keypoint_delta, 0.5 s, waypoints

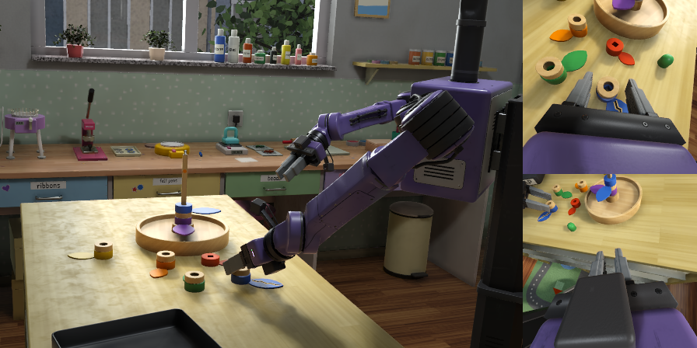R 87 402 1723, -62 58 -53, -65 0 76, 20. L -11 504 1302, -53 57 62, 76 0 65, 60. Camera 543, 1 23 97, 100 -6 0

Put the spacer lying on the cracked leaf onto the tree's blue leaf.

R500500500 L499500500477499480524499521
